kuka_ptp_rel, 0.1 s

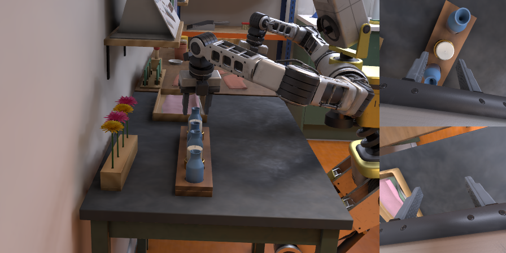R joints 133 79 -109 123 -77 98 -52, 352 -325 912, 17 2 -98, -98 -11 -17, 80. L joints 115 53 -100 90 -66 86 -33, 487 236 924, 10 -27 -96, -94 -33 0, 53. Torso joints 237. Base. Camera 346 1585 1352, 11 -94 -33, -99 -13 3

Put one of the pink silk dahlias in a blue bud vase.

L: PTP_REL {A1 0.12, A2 0.97, A3 0.30, A4 0.34, A5 -0.20, A6 -1.24, A7 2.17}
L: GRIP(49.0)
